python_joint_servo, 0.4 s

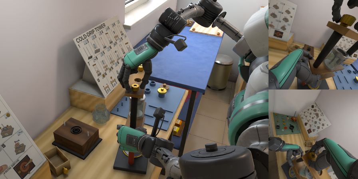R joints 120 19 -87 103 88 -70 50, 418 111 1157, 0 -1 -100, 77 64 0, 28, tips 14 25 124, 24 69 125, 6 69 125, -10 41 60, -22 41 54. L joints -31 119 6 141 149 31 16, 420 117 983, 21 -82 -53, -97 -25 0, 35, tips 16 -11 125, 16 -77 125, 6 -45 62, -10 -43 56, -22 -42 51. Torso joints 270. Base. Camera 186 704 1565, 31 -78 -55, -92 -40 4
right.servo_j([2.100, 0.330, -1.518, 1.801, 1.530, -1.229, 0.866])
right.gripper.move(0.028)
right.move_thumb(0.014, 0.025, 0.124)
right.move_index(0.024, 0.069, 0.125)
right.move_middle(0.006, 0.069, 0.125)
right.move_ring(-0.010, 0.041, 0.060)
right.move_little(-0.022, 0.041, 0.054)
left.servo_j([-0.548, 2.082, 0.098, 2.455, 2.607, 0.537, 0.272])
left.gripper.move(0.035)
left.move_thumb(0.016, -0.011, 0.125)
left.move_index(0.016, -0.077, 0.125)
left.move_middle(0.006, -0.045, 0.062)
left.move_ring(-0.010, -0.043, 0.056)
left.move_little(-0.022, -0.042, 0.051)
torso.move(0.270)
base.move(0.000, 0.000, 0.000)

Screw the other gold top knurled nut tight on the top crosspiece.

right.servo_j([1.858, 0.326, -1.324, 1.586, 1.872, -1.237, -0.179])
right.gripper.move(0.029)
right.move_index(0.023, 0.069, 0.125)
right.move_middle(0.007, 0.069, 0.125)
right.move_ring(-0.010, 0.040, 0.065)
right.move_little(-0.021, 0.040, 0.059)
left.servo_j([-0.543, 2.080, 0.095, 2.456, 2.605, 0.535, 0.271])
left.gripper.move(0.020)
left.move_thumb(0.018, -0.044, 0.118)
left.move_index(0.019, -0.045, 0.115)
